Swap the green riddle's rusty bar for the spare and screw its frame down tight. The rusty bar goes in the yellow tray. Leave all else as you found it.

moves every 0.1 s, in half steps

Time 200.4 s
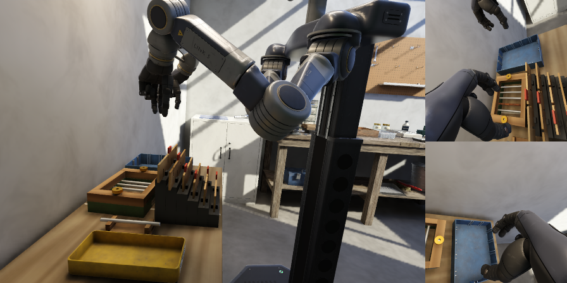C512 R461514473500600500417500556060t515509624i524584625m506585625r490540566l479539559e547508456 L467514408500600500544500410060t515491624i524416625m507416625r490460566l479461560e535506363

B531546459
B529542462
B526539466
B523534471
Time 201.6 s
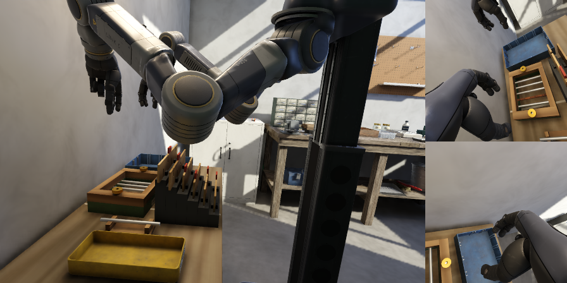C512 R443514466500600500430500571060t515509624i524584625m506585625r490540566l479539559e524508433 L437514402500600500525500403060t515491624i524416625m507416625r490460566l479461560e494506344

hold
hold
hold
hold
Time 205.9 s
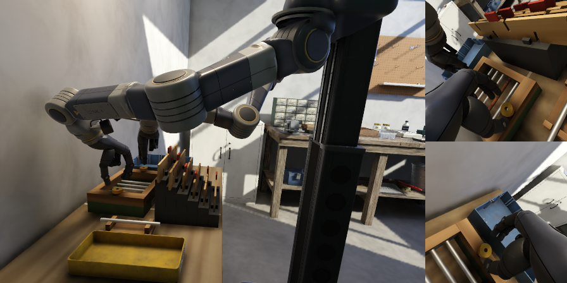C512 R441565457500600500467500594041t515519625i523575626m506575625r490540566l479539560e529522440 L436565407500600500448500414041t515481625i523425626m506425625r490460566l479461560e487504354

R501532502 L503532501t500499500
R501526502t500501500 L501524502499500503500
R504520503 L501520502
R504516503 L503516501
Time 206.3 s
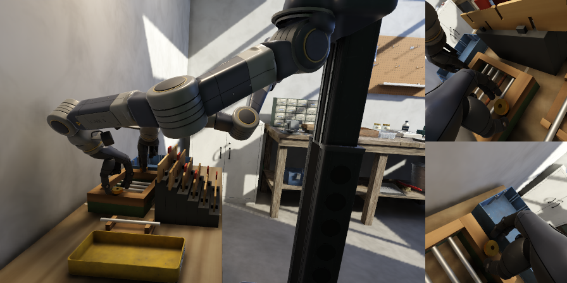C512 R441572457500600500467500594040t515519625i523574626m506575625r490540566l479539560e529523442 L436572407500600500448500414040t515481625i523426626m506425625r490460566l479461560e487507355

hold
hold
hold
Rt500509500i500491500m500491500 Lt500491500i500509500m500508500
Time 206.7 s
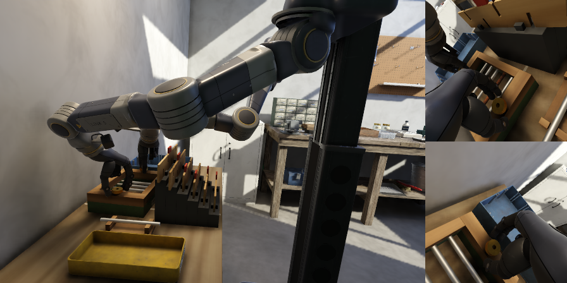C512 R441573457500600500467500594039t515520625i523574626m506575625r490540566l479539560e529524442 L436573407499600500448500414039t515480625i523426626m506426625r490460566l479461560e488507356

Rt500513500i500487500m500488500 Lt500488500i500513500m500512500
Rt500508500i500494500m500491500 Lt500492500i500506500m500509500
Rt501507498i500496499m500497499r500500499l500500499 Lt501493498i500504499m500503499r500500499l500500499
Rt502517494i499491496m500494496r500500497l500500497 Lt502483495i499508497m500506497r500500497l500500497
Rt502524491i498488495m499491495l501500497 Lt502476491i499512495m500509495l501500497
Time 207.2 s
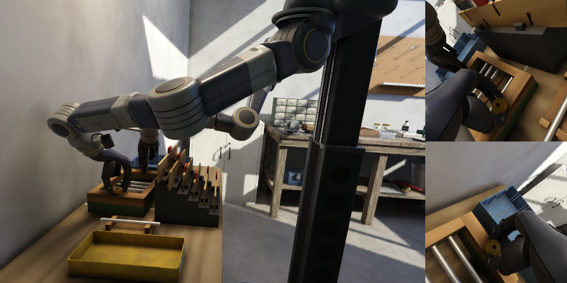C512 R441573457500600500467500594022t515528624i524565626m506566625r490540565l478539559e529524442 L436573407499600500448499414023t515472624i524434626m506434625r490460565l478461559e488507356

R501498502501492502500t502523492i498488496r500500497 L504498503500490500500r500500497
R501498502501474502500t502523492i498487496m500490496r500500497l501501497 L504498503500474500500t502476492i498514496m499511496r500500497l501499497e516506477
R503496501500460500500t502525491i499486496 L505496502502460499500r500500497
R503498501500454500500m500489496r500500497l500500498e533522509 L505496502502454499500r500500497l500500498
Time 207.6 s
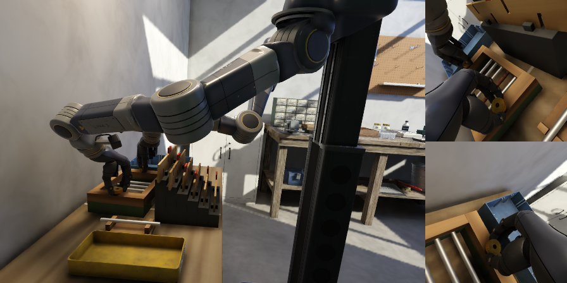C512 R441573457500600500452500587021t515530624i524565625m506565624r490540561l479540555e534527443 L436573407500600500464500407020t513471624i524436625m506435625r490460561l479460555e491509351

R501498502500450500500r500500497l500500498 L504498503500450500500t505475491m500511496r500500497l500500498
R503498501500448500500l500500498 L501498502500448500500t506474491i497513496l500500498
R503498501498452501500t504525491r500501497l500501498 L501496502500452500500t506474490r500499497l500499498
R503498501498456501500 L504498503500456500500t506473490i497514495m500512495l500499498e532510474
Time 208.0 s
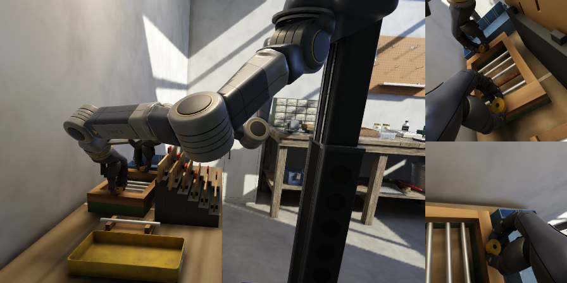C512 R441573457500600500423500563020t514530624i525565625m506565625r490540558l479540553e540533447 L437573407500600500501500400020t514471624i524435626m506435625r490459558l479460553e500514344

R501498502501468502500 L504498503501468502500i498515495
R501498502501486502500r500501499l500501499 L504498503501486502500r500499499l500499499
R503498501500496500500
hold
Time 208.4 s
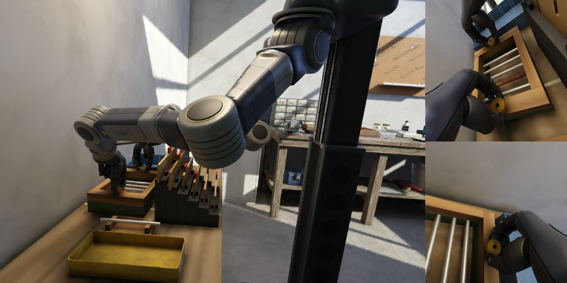C512 R441573457499600500414499551020t514530624i525564625m506565625r490542557l478541552e542535450 L437573407499600501516501401020t514471624i524436625m506435625r490458557l478458551e503515341

Ri497486496r499501499 Lr499499499
R503498501500488500500t504521493i497488496m500491497 L503498501499488498500t505476492i497512496m499510496
R503498501500466500500t503519494i498489497m500492497 L503498501499464498500t505479493i498511497m499508497
R503498501500446500500t503517495i498490497m500493498 L503498501498446501500t505481494i498510497r500499500
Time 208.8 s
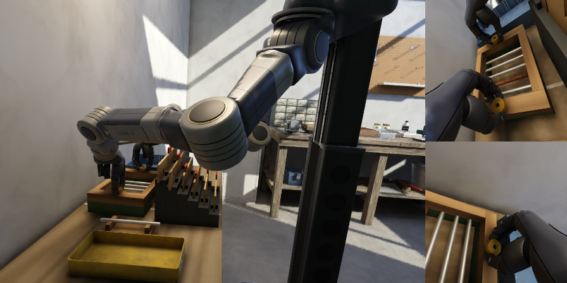C512 R441573457500600500411500545021t515529624i524565625m506565625r490542556l478542551e543536451 L437573407500600500523500403020t514471624i524436625m506435625r490458556l478458551e505516340

R503498501500434500500t503516495m500494498r500501500 L503498501498434501500t505482495m500507498
R503498501498428501500t503515496i498491497e494514529 L503498501500426500500t504483495i498510497m500506498
R503498501498424501500t502514496m500494498 L504500503500424500500t504484495
R503498501500418500500 L504500503500420500500t503485496i498509497
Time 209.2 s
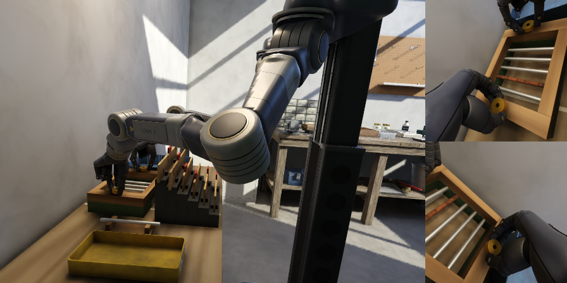C512 R441573457500600500401500489021t515529624i523565625m506565625r490543556l478542551e542540458 L437573407500600500573500432021t515471624i524435626m506435625r490457556l478458551e513520337

R503498501500412500500i499491498m500495498 L504498503500414500500
R503498501500408500500 L502498504500408500500m500505498
R503498501500404500500e424476512 L501498502500402500500e500550571
R503500501498398501500 L503498501500396500500t504485496i499508498
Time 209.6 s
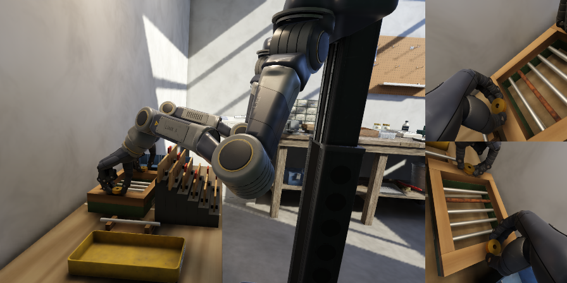C512 R441573457500600501424501435021t515529624i523565626m506565625r490543556l478542551e530538463 L437573407500600501599500484021t514471624i524436625m506435625r490457556l478458551e518532348

R502498499498396501500 L503498501498394501500e457518578
R502498499500396500500 L501500502497394499500
R502498499500396500500 L501500502497396499500
R503498501500398500500 L503498501499398498500e434480580
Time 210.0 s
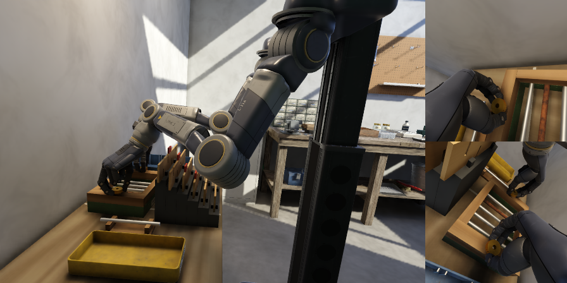C512 R441573457500600500493500400021t515528624i523565626m506565625r490543556l478542551e510528470 L437573407500600501581500559021t515471624i524436625m506435625r490457556l478458551e508534366

R502498499500406500500 L503498501499404498500
R502498499500422500500t500514496 L503498501499420498500
R503498501500456500500 L504498500499454498500
R504498500500486500500 L504498500499484498500
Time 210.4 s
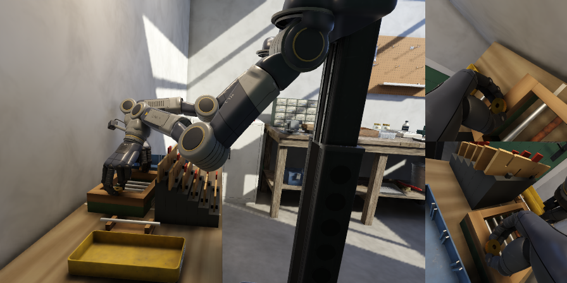C512 R441573457500600500556500417022t515529624i524565626m506565625r490543556l478542551e498515476 L436573407499600500528500596021t515471624i524436626m506435625r490457556l478458551e499530378

R504498500
hold
hold
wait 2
R504498500 L502498499
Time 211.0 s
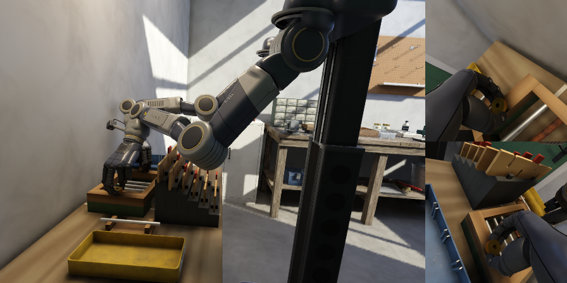C512 R441573457500600500556500417021t514529624i523565626m506565625r490543556l478542551e498515476 L437573407500600500527500596021t516471624i524435626m506435625r490457556l478458551e499530378

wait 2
Rt501510498i499494498m500497499 Lt502490497i498506498m501503499
R504498498500506500500t500503500i500498500m500499500 L504498498500506500500t500497500i500502500m500501500
R504498498501536502500t500499500i500501500m500501500 L504500498500536500500t500501500i500499500m500499500
R504498500499568503500t500498500i500503500m500502500e553558473 L502500499500568500500t500502500i500498500m499498500e532516445
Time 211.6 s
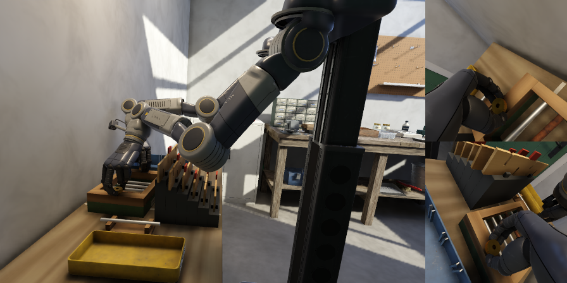C512 R441573457500600500546500411024t514527625i524566626m506566625r490543556l478542551e500518475 L437573407500600500538500592024t516473625i524434626m506435625r490457556l478458551e501531376

R506500499498588501500t500497500i500504500m500504500 L504498498501590502500t500503500i500496500m500496500
R504500500500600500500t501497500i500504500m500504500 L504498498501600502500t500504500i500495500m500495500e557516424
R503498501500604500500m500502500 L503498501500602500500t500503500m500497500r500500503l500500503
R503498501500604500500i500502500r500499501l500499501 L503500501500604500500m501499500r500502506l501502505e552500427
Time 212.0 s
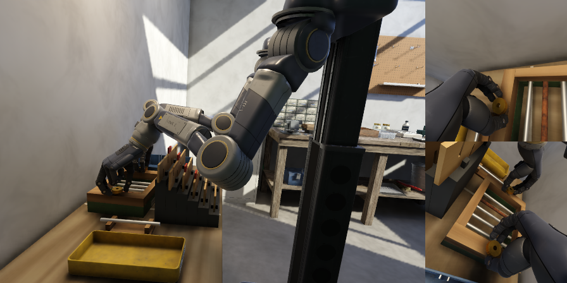C512 R441573457500600500475500403031t514524624i524570626m506570625r490543556l478542551e518532467 L437573407500600500590500544033t516477625i524429626m506430625r490457557l478458552e512534360

R503500501500602500500r500500503l500499504e586538471 L503500501500604500500r500501504l500501503
R503500501500602500500m500501500r500498505l500499503 L502498499501602502500r500502505l501502504
R500498500500600500500t500499500r500499503l501499505 L500498500501600502500l501501504e501452427
R500498500500596500500r500497504l501499504 L502498499500596500500m500499500r500502503l501501503
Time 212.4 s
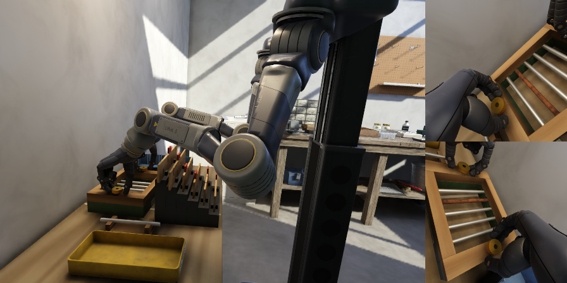C512 R442573457500600500419500441032t515524624i524571626m506570625r490542560l478540554e536539462 L437573407500600500597500477033t516477625i524429626m507430625r490459563l478460557e518528344

R502498499498590501500r500498504l501499504 L501498497500590500500r500500502l500500502
R502498499498586501500e532492469 L499498498502584499500r500500502
R503500501500584500500r500500502 L497498499501584497500
R502500499500584500500 L498496501500584500500
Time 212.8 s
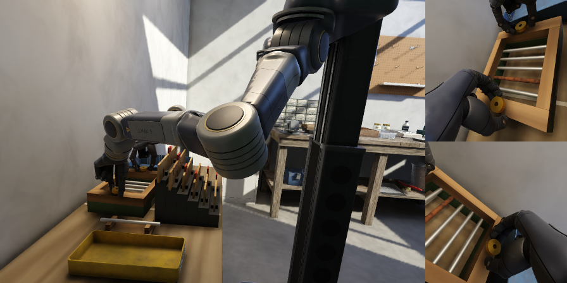C512 R442573457499600500401500513033t515523624i524571626m506571625r490539565l479539559e544539456 L437573406500600499555499416034t516478625i524429626m506429625r490460566l478461559e510516336

R502500499500586500500r500501501 L499496503500586500500t499500500i500501500
R502500499499594498500r500501501 L499498503502594499500
R502500499499600498500 L500498504503600501500
R500498500501596497500 L502496504501596502500
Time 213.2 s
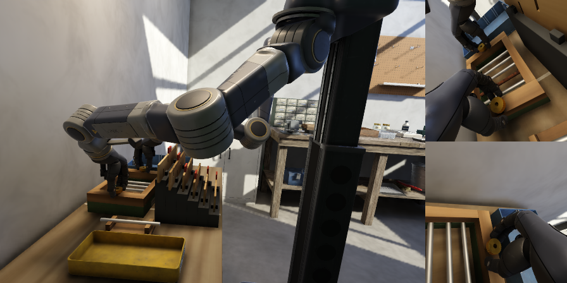C512 R442573456499600499432500574033t515523624i524571626m506571625r490540566l479539559e539531446 L437573406500600500488500401034t515478625i524430626m506429625r490460566l478461560e496511345

R501496502502584499500 L502496504500584500500e431462570
R502496504500552500500i500500499 L502496504500552500500
R504496503500520500500 L503496501500520500500
L504498500
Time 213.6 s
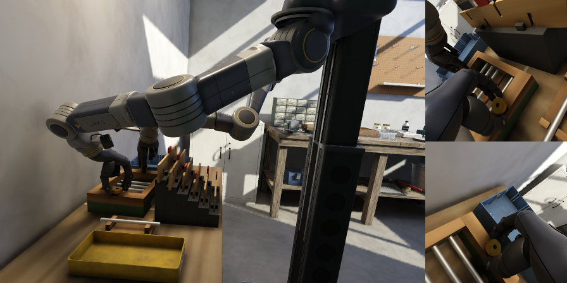C512 R441573457500600500468500595033t515523624i524571625m506571625r490540566l479539559e530523442 L436573407500600500448501414034t515478625i524430626m506429625r490460566l478461560e487506355

hold
hold
hold
R499502503
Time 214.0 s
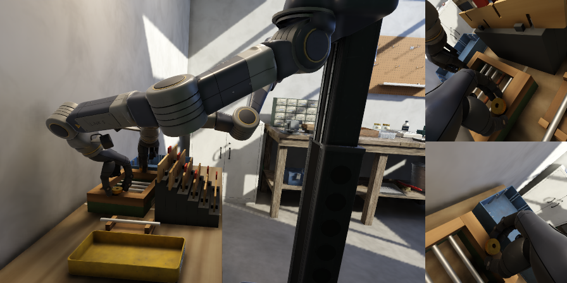C512 R441573456500600500468500595033t515523624i524571625m506571625r490540566l479539559e529523442 L436573407500600500449501414034t515478625i524430626m506429625r490460566l478461560e487506355

R499502503 L501500502
hold
hold
Rt500503500i500499500m500498500 L504498503t500496500i500504500m500502501
